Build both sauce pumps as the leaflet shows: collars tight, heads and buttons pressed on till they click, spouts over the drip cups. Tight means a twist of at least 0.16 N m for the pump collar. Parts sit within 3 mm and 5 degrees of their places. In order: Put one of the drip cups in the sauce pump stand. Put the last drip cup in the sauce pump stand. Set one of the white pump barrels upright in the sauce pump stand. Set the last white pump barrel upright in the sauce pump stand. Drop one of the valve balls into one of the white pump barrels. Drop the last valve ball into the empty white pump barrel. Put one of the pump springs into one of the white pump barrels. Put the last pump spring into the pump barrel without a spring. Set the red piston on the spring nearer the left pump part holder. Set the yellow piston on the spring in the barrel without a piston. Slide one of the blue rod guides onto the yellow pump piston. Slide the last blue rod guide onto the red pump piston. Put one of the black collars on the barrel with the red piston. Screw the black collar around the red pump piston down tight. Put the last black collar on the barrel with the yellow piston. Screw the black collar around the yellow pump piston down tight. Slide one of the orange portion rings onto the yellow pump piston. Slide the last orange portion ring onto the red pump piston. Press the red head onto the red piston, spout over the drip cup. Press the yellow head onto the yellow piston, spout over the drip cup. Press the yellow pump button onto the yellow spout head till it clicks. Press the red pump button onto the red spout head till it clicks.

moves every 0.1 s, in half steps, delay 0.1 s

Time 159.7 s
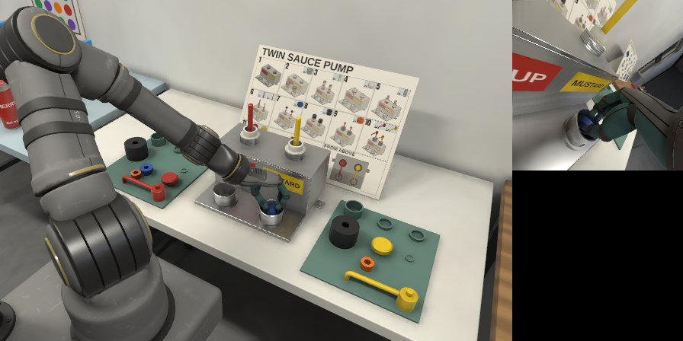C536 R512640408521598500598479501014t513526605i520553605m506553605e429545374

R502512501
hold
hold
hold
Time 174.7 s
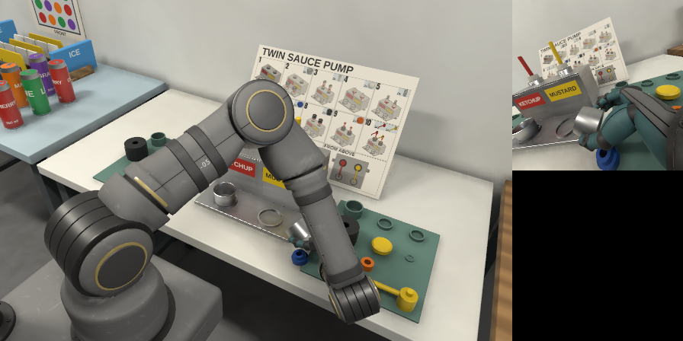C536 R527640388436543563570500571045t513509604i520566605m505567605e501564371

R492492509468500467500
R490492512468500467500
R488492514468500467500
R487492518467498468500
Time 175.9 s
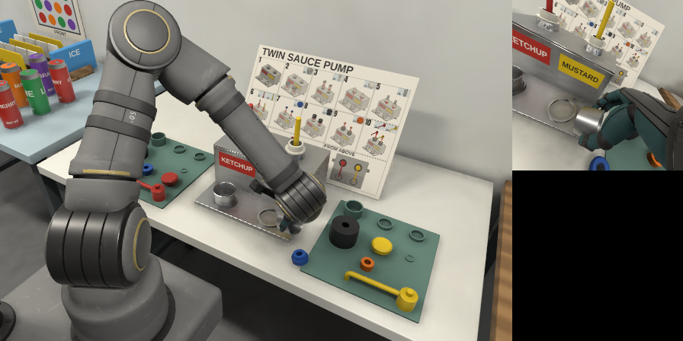C536 R521638396477596518563500578044t513509604i521565605m505567605e462542378

R476502527472486462500e415496495
R476502527473486461500e416502496
R476504527475486462500e415512497
R478504526475488462500e416520499
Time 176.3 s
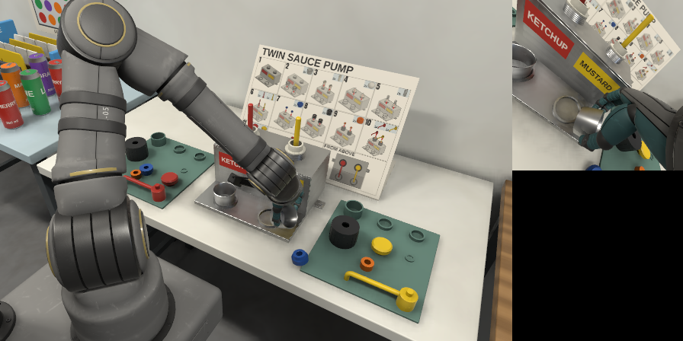C536 R518638400498600501556500583044t513509604i521565605m505567605e447541377

R478506526476488461500e415532500
R479506524476486461500e411540502
R477508523479486460500
R480508520479486460500
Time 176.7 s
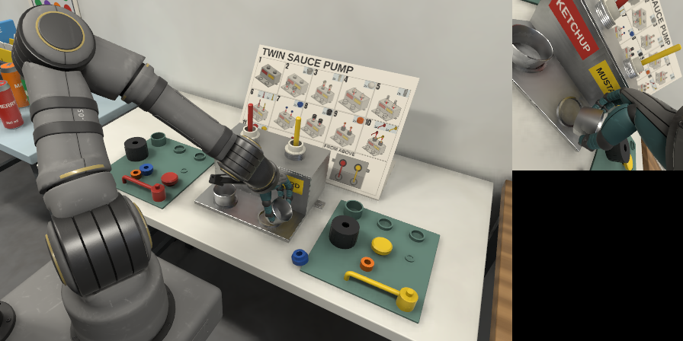C536 R515638404522597488549500587044t513509604i521565605m505567605e432546377

R481510518480486459500
R484510515480486459500
R485512514481486457500
R487512512481486457500
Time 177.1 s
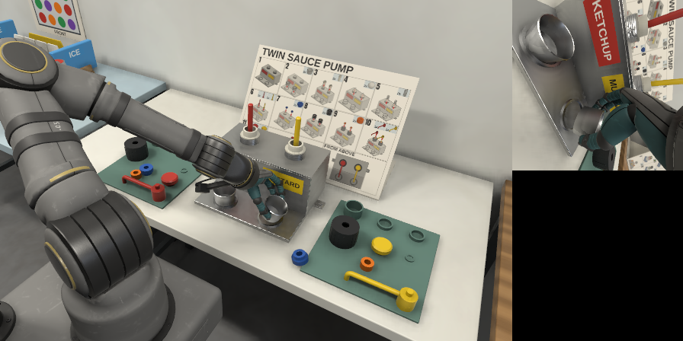C536 R512639407546586479542500591044t513509604i521565605m505567605e417557377

R489512509484486457500
R492512506484486457500
R495512503486488458500
R496510502490492472500
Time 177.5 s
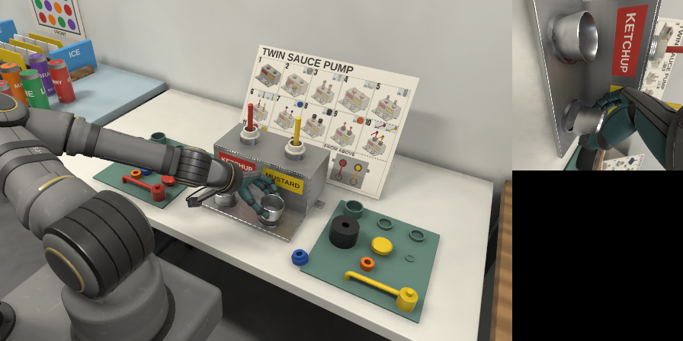C536 R511640408568569476534499594044t513509604i521565605m505567605e403575373

R499506502
R500504500498498496500
hold
hold
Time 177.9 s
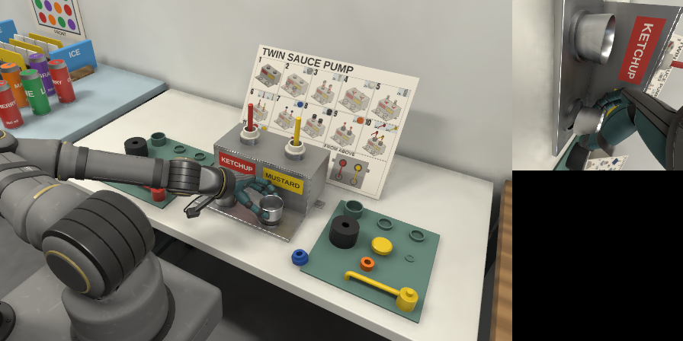C536 R510641408577559476530500595044t513509604i521565605m505567605e399585369

hold
hold
R502506501
R502510504
R502514504
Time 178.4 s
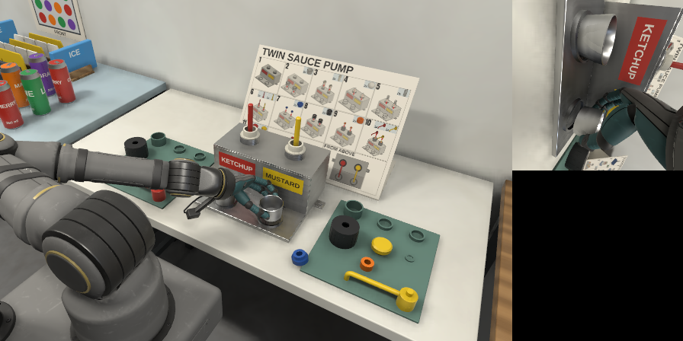C536 R510641409578558476530500595044t513509604i521565605m505567605e399585369

R500514503
R500514500
R500514500
R501512498
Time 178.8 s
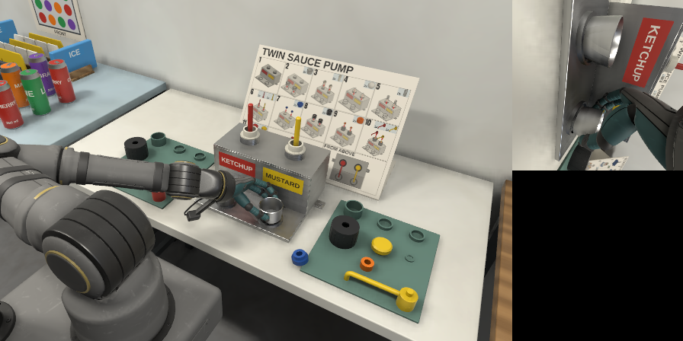C536 R510643409578558476530500595044t513509604i521565605m505567605e399587369

R501512498
hold
hold
hold
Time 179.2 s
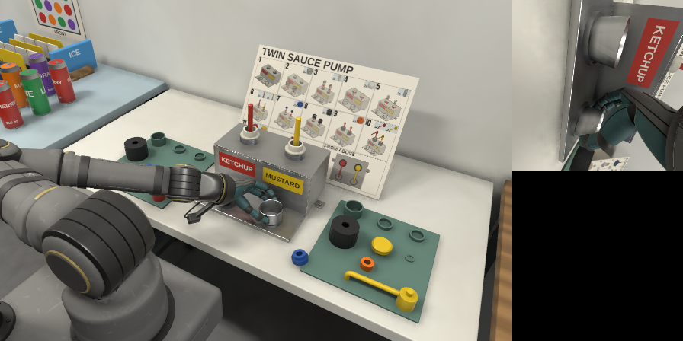C536 R510645409578558476530500595044t513509604i521565605m505567605e399589369

Rt500511499i499495499m501494498
Rt500504500i500498500m500498500
Rt500499500i500501500m500501500
Rt500499500i500501500m499501500
Rt500499500i500502500m500502500
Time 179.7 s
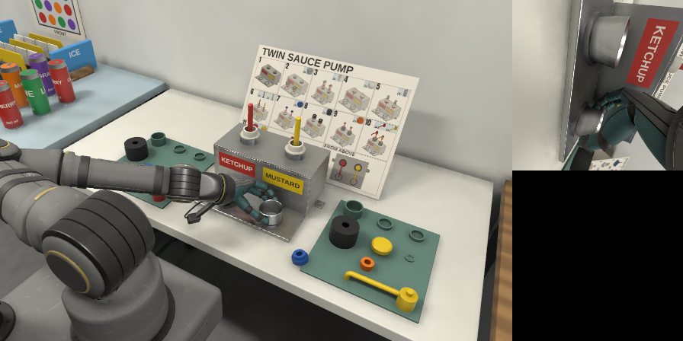C536 R510645409578558476530500595047t513507604i521566605m505568605e399589369

Rt500498500i500503500m500502500
Rt500495500i500507500m500506500
Rt500495500i500508500m500506500
Rt500498500
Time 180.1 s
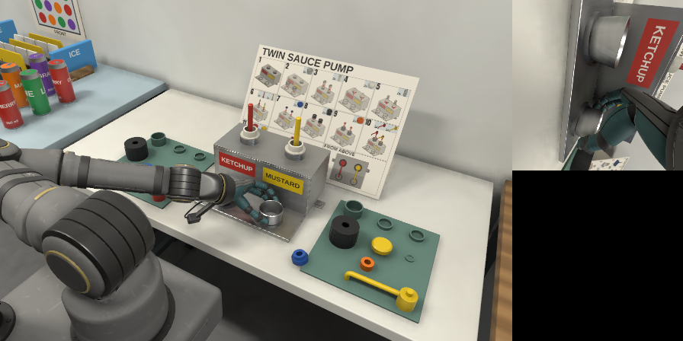C536 R510645409578558476530500595055t513504604i521572605m505572605e399589369

Ri499502500
Rm501501500
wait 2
R502482501e498480499
R502462501502500504500e500456500
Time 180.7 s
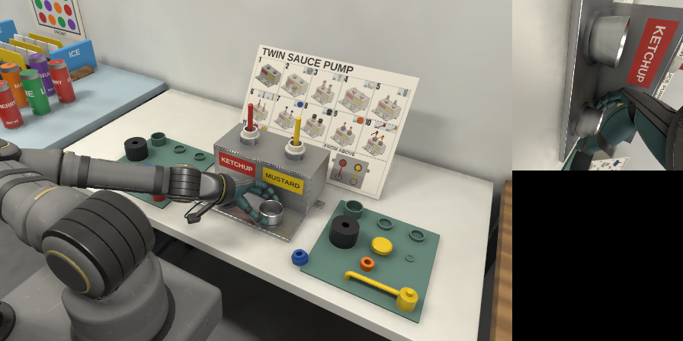C536 R510645409578558476530500595060t513503604i520575605m506575605e399589369

R504452495504500517500e515426510
R509462487508500531500e533410523
R517474478513500540500
R522484472513500543500
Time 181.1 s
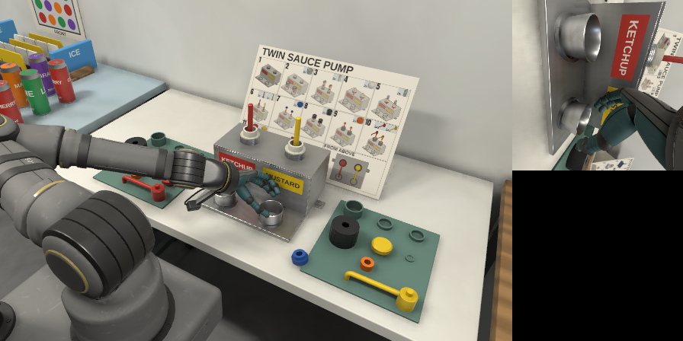C536 R511637408571567478530500595060t513503604i520575605m506575605e401579371

R523490467513500543500
R525494466513500543500
R523496464513500543500e586430535
R525498466514500544500
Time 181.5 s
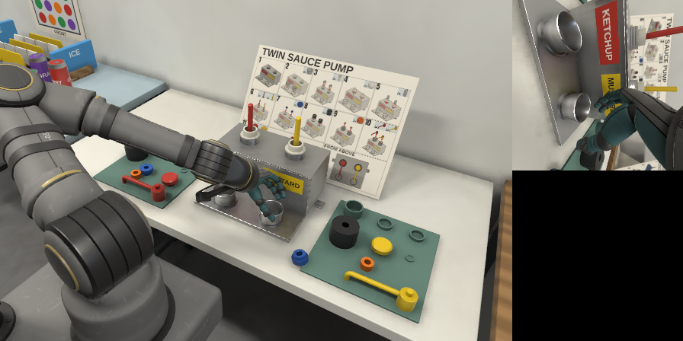C536 R514636402551585484530500596060t513503604i520575605m506575605e412564377

R525500466514500544500
R525502466514500544500
R525502466513500543500
R523502464513500543500e609470512
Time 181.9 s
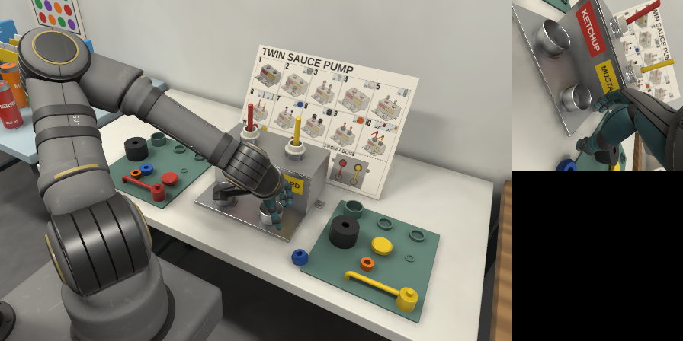C536 R517636397527596492529500596060t513503604i520575605m506575605e430553383

R525502466513500543500e610480511
R525504466513500543500e611490506
R523506467513500543500e612496502
R523508467513500543500e612504496
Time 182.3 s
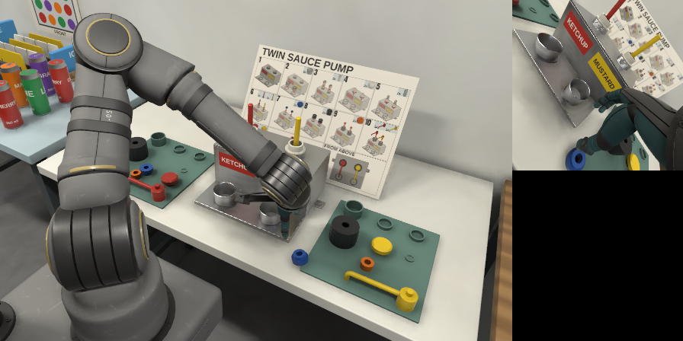C536 R521636391501600499529501596060t513503604i520575605m506575605e449549385

R522510466513500543500e610514495
R525512466513500543500e609522491
R523514467513500543500e607530487
R523516467514500542500e602536483
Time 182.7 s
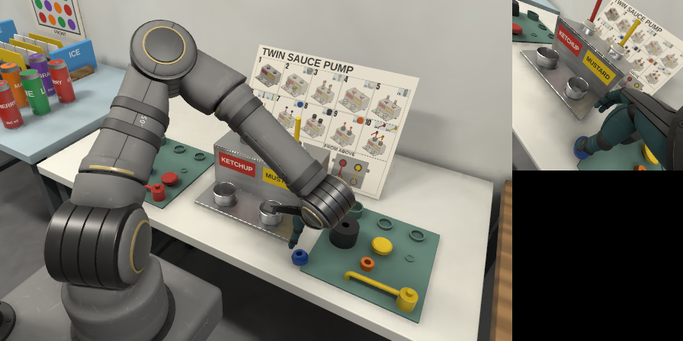C536 R524637386476597507529501596060t513503604i520575605m506575605e468551384

R518522470513500537500
R515526476511500530500
R510520485507500519500
R505512494
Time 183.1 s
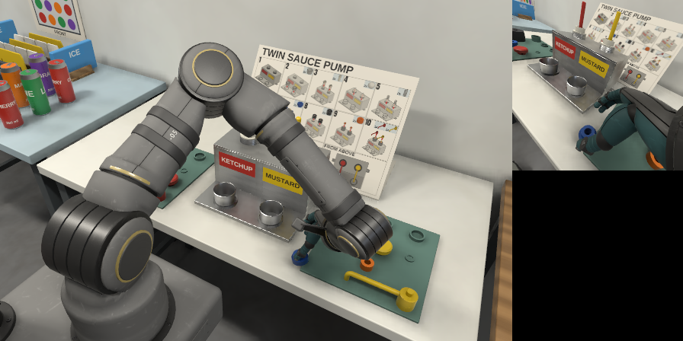C536 R526641381455588513528500596060t513503604i520575605m506575605e484557381

hold
R500502500500500500500
R500502500
R500504500t500504500i500497500m500497500
R500512500t500506500i500495500m500495500
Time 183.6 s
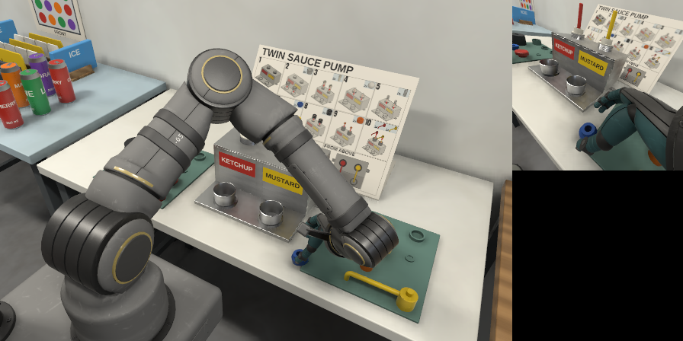C536 R526641380453587514529500596060t513503604i520575605m506575605e487559380

R500520500t500506500i500495500m500495500
R500528500t500501500i500499500m500498500
R499530502t500505500i500498500m500498500
R500530500t500502500i500498500m500498500
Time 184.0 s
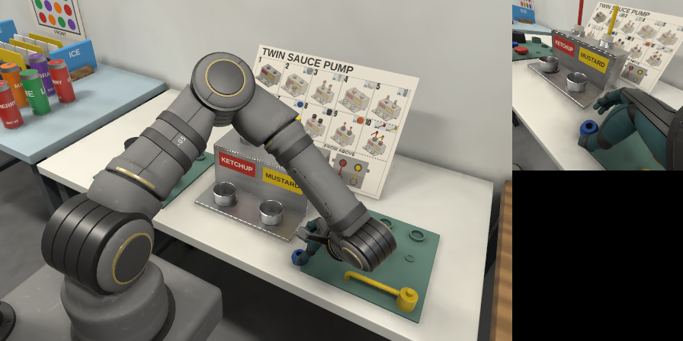C536 R526644381453587514528500596050t513508604i520571605m506571605e488560381

R500528500t500505500i500497500m500497500
Rt499500500m500499500
R500510500i500499500
Rt500499500
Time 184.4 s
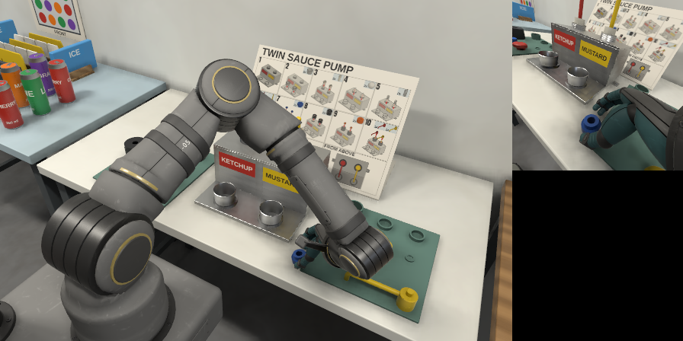C536 R526648381453587514529500596044t513511604i520568605m506568605e490563381

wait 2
R500504500
hold
R500508500
R500510500
R500510500
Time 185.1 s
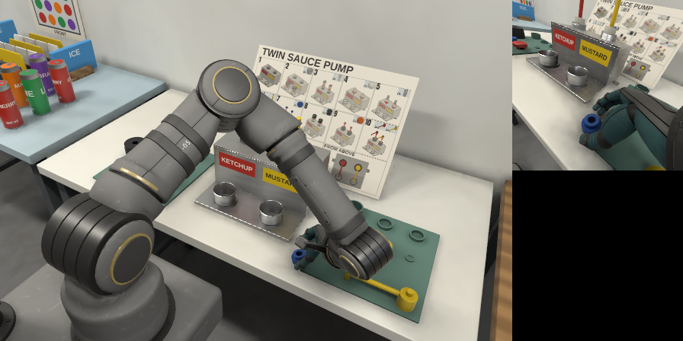C536 R526649381453587514529500596045t513511604i520568605m506569605e490563381

hold
hold
Rt500503500i500497500m500497500
Rt500505500i500495500m500495500
hold
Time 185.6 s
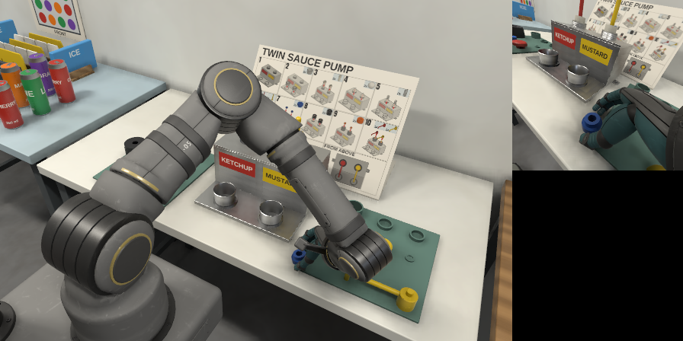C536 R526649381453587514528500596042t513512604i520566605m506568605e491563381

Rt500504500i500495500m499495500
Rt500504500i500495500m499495500
Rt500504500i500495500m499495500
Rt500504500i500495500m500495500
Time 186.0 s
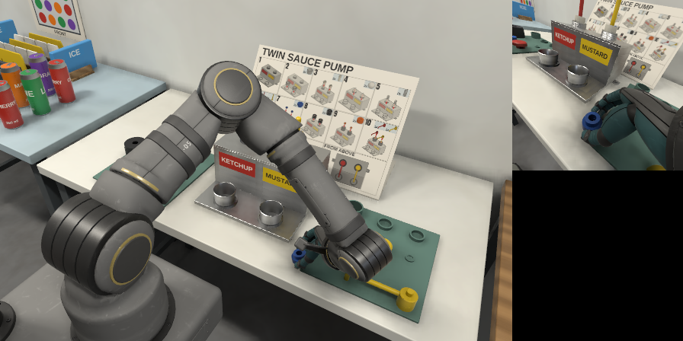C536 R526649381453587514528500596032t513517604i520560605m506562605e491563381

Rt500499500i501500500m500495500
Rm500495500
Rt500504499i500498499m500499499
Rt500510498i499495499m500498499
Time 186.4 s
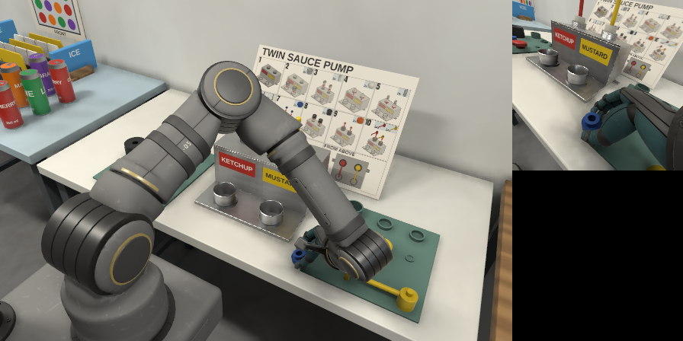C536 R526649381453587514529500596030t513516605i521559605m506559606e491563381

Rt501512498i499494499m499497499
Rt500507499i499497500m499498500
Rt500507499m500497499
Rt500508499i499497500m500496499
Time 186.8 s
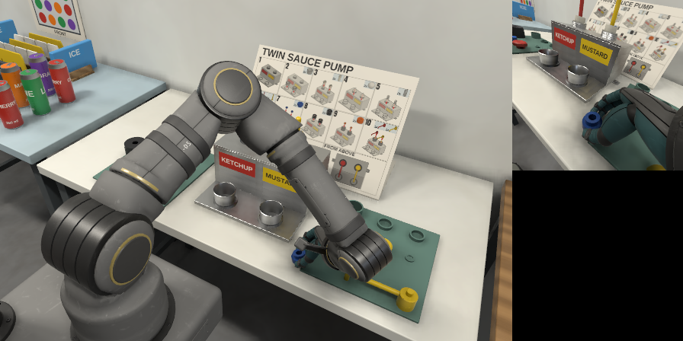C536 R526649381453587514528500596027t513519604i520557605m505560605e491563381

Ri500496499
hold
hold
R500496500t500509498
R500486500498500499500
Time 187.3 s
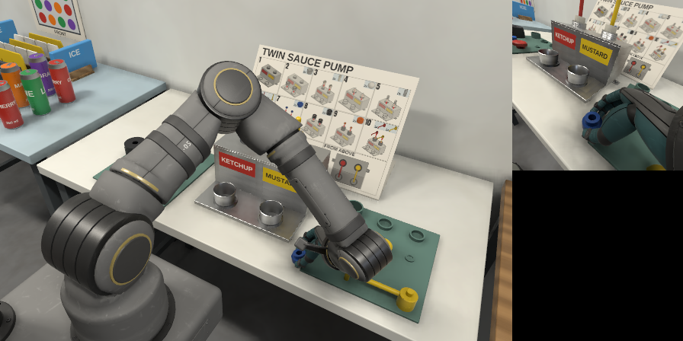C536 R526649381453587514528500596026t513519604i521557605m505560605e491563381

R500476500495500493500t500507499
R499474502492502488500t500505499i499498500m500497499
R506480500486506477500e452472516
R510490498482510469500e442476521
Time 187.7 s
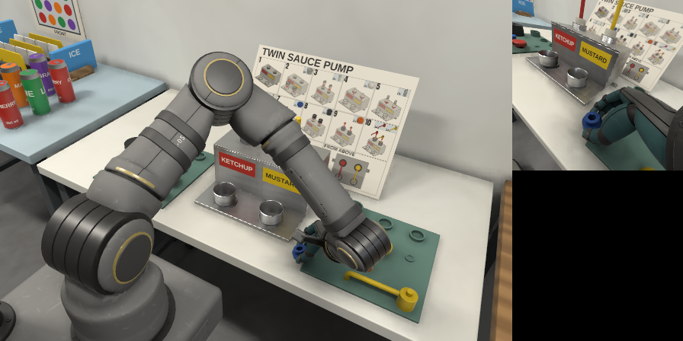C536 R526646380457590512529502596026t513519604i520557605m505560605e488560381

R517496496477510462500
R517500496476510461500
R517500496476510461500
R517500496476510461500
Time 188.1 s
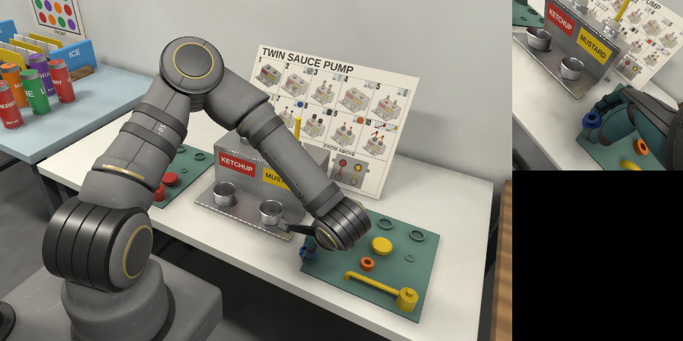C536 R530645380479598501536506593027t513519604i520557606m505560605e477556385

R517500496477510459500
R515500498477510459500t500507499i500497499m500496499e428506519
R514502496479512460500t500508499
R513502498476512461500t500507499
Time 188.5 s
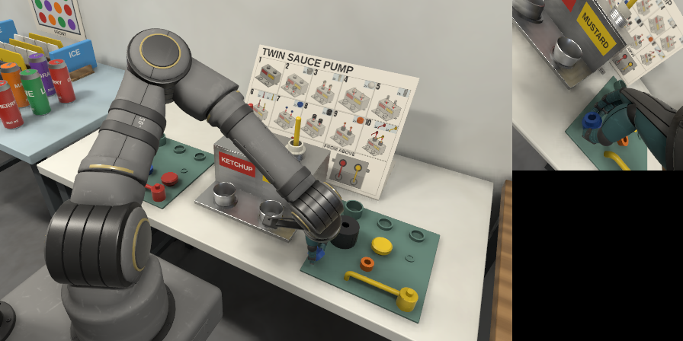C536 R533644378502599489543509590026t513519604i520557605m505560605e465555388

R513504498476510461500t501508498i499497499
R511504499476510461500t501507498
R511506499476510461500e420542518
R510506498476512461500t500508498m500495498e419556517
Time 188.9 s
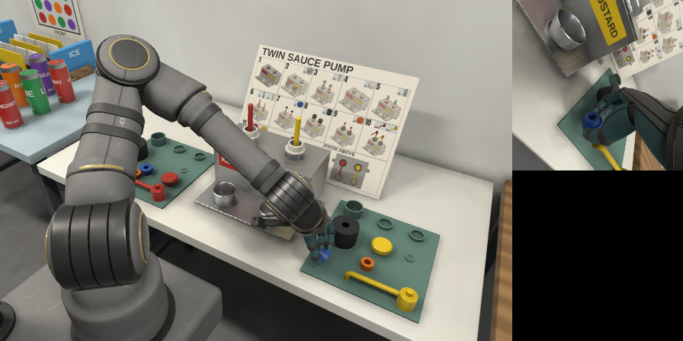C536 R536644378524594475552510585026t513520604i520557605m505560605e452558391

R508508499476510461500t500509498i500495499m500494498
R508508499477510459500
R507508501477510459500m500495499
R506508500477510459500
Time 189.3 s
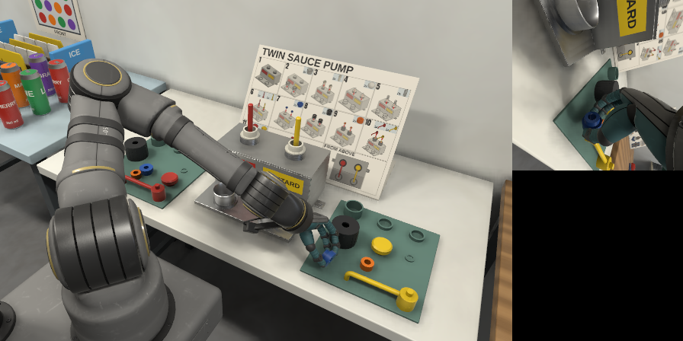C536 R538645377543581460559508580026t513520604i521556605m505559605e439568393

R503510500476510461500
R502510501476510461500
R502510504477510462500t500508499
R500510503479510463500t500507499i499497500m500496499
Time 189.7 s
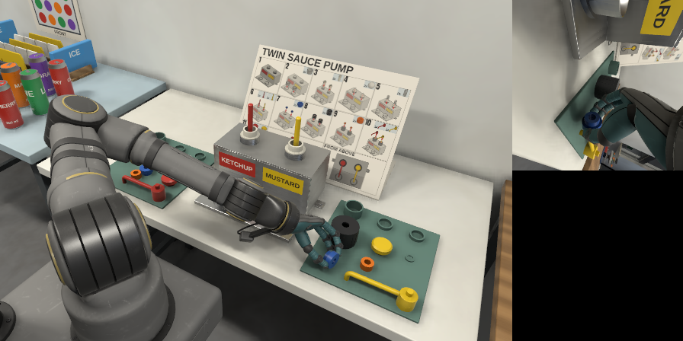C536 R539645376557562447566504575026t513520604i521556605m505559605e426583392

R502508501485508474500t500506499
R500506500492504485500
hold
hold
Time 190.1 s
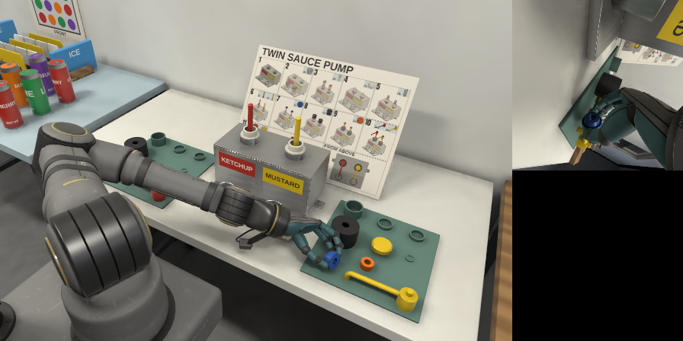C536 R540646376563549440569500572026t513519604i520556606m505559605e420594389

hold
R502506501
R500510500
hold
hold
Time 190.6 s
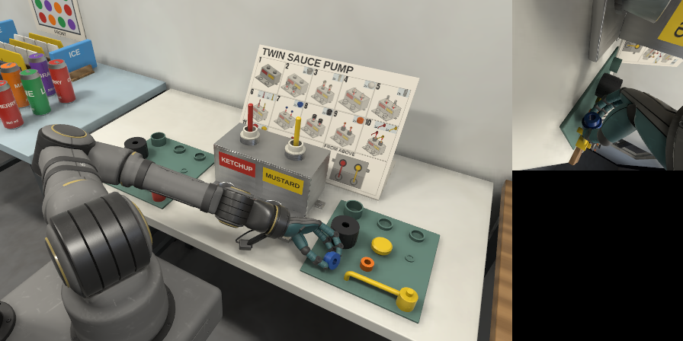C536 R540646377563548440569500572026t513519604i520556606m505559605e419595389

hold
Rt500505499i500498499m500497499
Rt500502500i500499500m500499500
Rt500499500i500501500m500501500
Rt500499500i500502500m500501500
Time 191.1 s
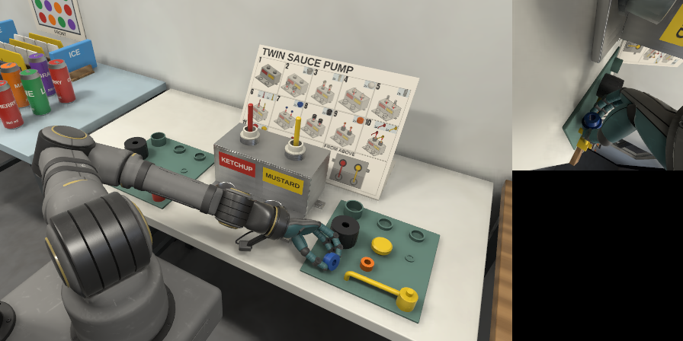C536 R539647376563549440569500572027t513519604i520557605m505559605e419595388

Rt500498500i500502500m500502500
Rt500498500i500503500m500503500
Rt500495500i500507500m500506500
Rt500490500i500512500m500510500
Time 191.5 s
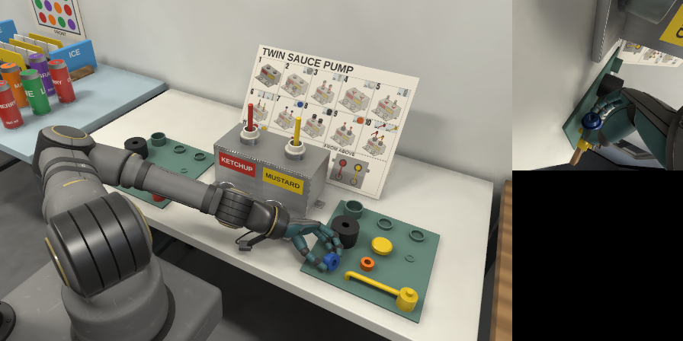C536 R539647376563549440569500572031t513517605i521559606m505562606e419595388

Rt500492500m500507500
hold
hold
hold
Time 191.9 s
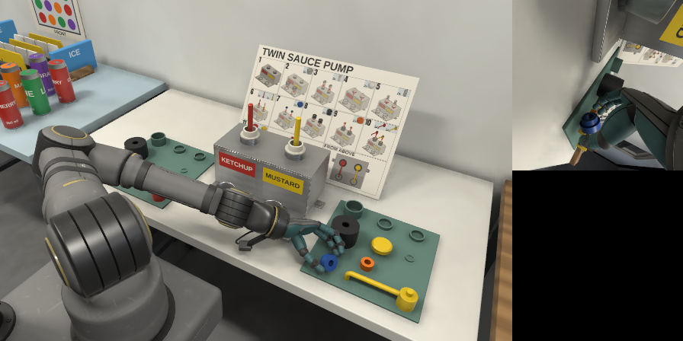C536 R539647376563549440569500572050t512508605i521571606m505570606e419595388

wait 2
R504500498512500510500
R504496495524502521500
R505494494532502530500e546424527
R504494493533502532500
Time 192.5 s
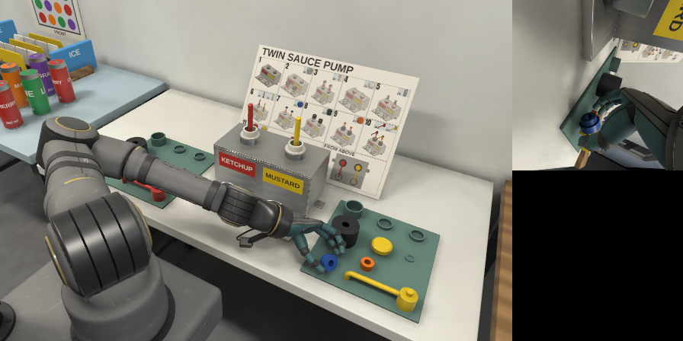C536 R540646376559558444569499572050t512508605i521571606m505571606e421592390

R504494493533502532500
R504494493536502531500
R505494494536502531500
R505496494536502531500
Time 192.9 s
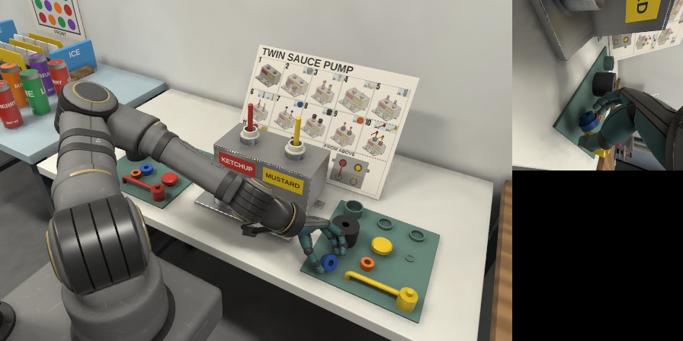C536 R540646376546578457570498571050t512508605i521571606m505571606e431578394

R505496494533502532500e583424493
R505498491533502532500e581430489
R505498494533502532500e584438483
R505498494536504531500e586444477
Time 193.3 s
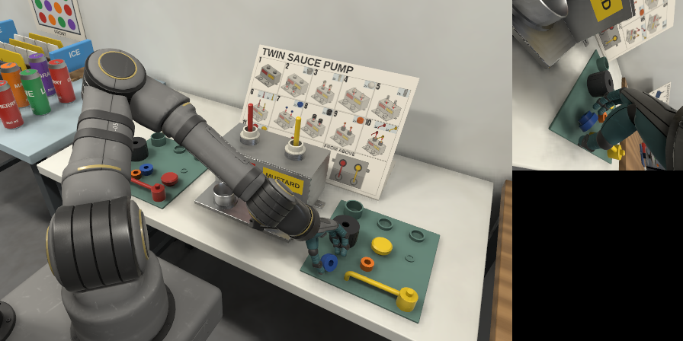C536 R540645375529592474572497570050t512508605i521571606m505571606e445564393

R505498497536502531500e585452473
R505500494536502531500
R505502494533502532500
R505502494533502532500
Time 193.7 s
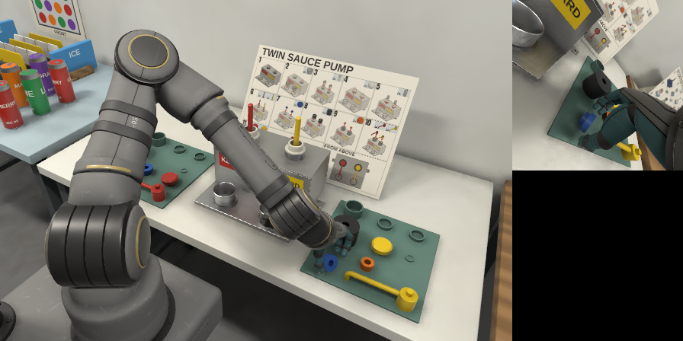C536 R540645375510599495573496568050t512508605i521571606m505571606e460555389

R504502495533502532500e577490472
R504504495536502531500
R504506495536502531500
R505506494536502531500
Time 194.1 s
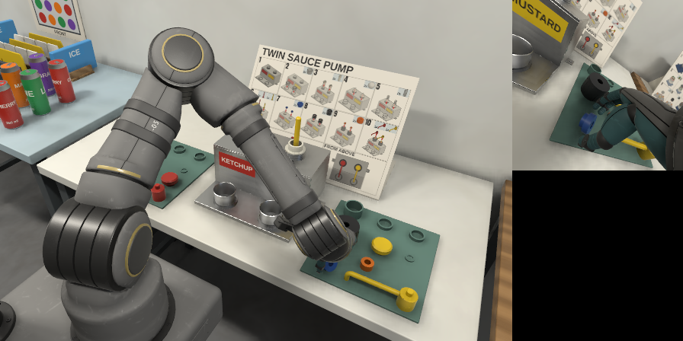C536 R540645375491598515575496566050t512508605i521571606m505571606e474553384

R505506494533502532500
R504508495533502532500
R504510495533502532500e566530470
R504510495536502531500
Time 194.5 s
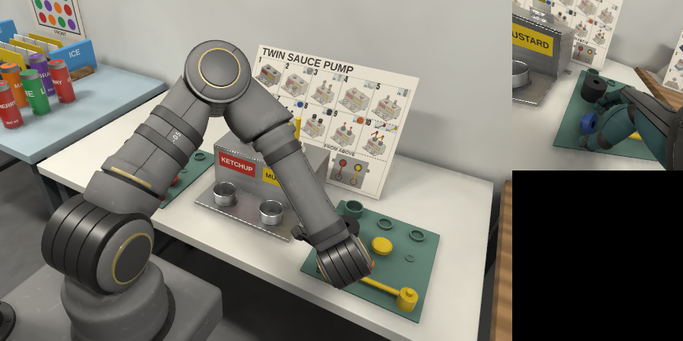C536 R540646375474590535576497564050t512508605i521571606m505571606e487555378

R504510495536502531500
R504510495535502530500
R504512495533502532500
R503512497533504529500
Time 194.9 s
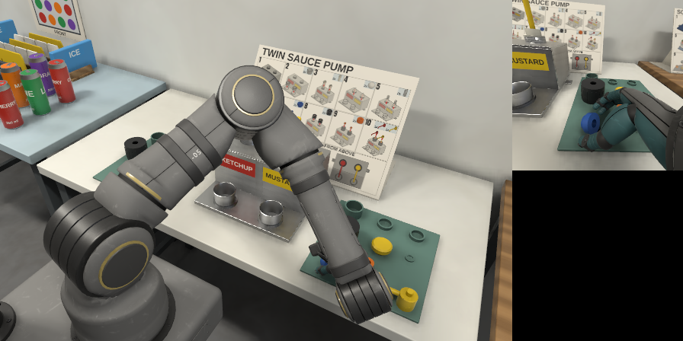C536 R540647375458574553578499563050t512508605i521571606m505571606e498561372

R501508498524502521500
hold
hold
hold
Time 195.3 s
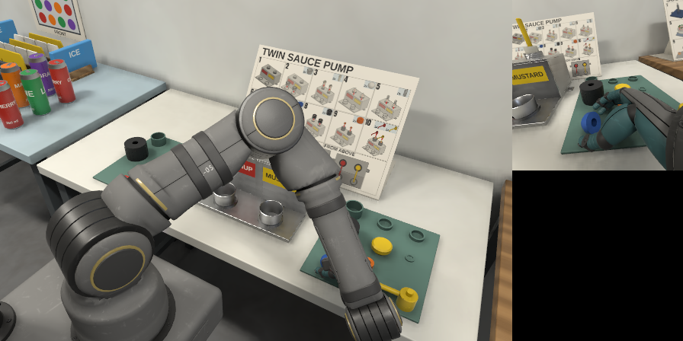C536 R540647375451561562578500562050t512508605i521571606m505571606e505566367

R501502498t500503500i499498500m500497500
R503502497t500506500i499495500m500495500
Rm500494500
Rt500505500i500495500m500494500
Rt500504500i500495500m500494500
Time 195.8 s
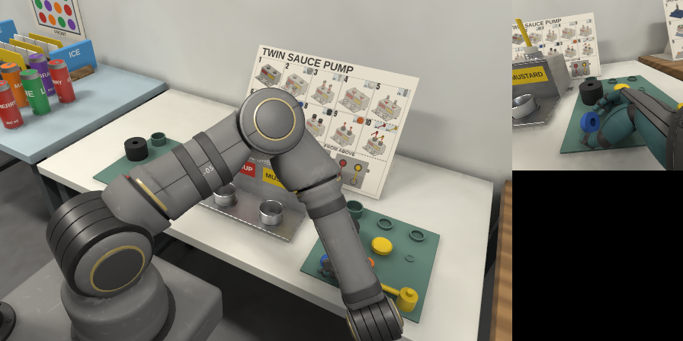C536 R541647374451561562578500562040t513513605i520566606m505565606e505566367

Rt500504500i500494500m500494500
Rt500504500i500494500m500494500
Rt500504500i500494500m500494500
Rt500500499i500494500m500496500
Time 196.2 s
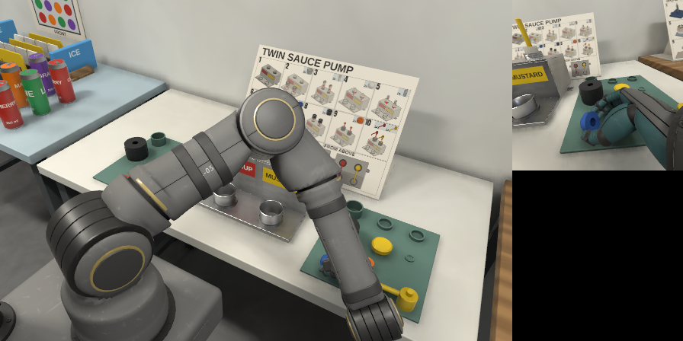C536 R541647374451561562578500562030t513517605i520560606m505558606e505566367

Rt500502499i500498499m500498499
Rt501509499i500497499m500497498
Rt501515498i500496499m500495498
Rt501516497i499494499m500494498
